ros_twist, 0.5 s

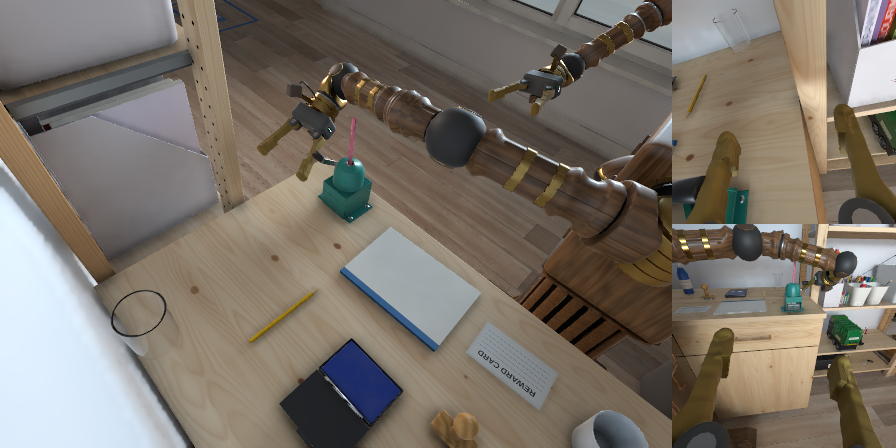R 405 -58 119, 13 98 -14, 95 -16 -25, 100. L 619 461 72, -9 86 -50, 100 8 -4, 100. Camera 142 822 596, 42 -48 -77, -69 -72 8

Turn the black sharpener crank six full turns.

right_twist: {linear: {x: 0.000, y: 0.000, z: 0.000}, angular: {x: 0.00, y: 0.00, z: 0.00}}
right_gripper: {position: 0.100}
left_twist: {linear: {x: -0.003, y: -0.106, z: 0.053}, angular: {x: 0.00, y: 0.00, z: 0.00}}
left_gripper: {position: 0.100}
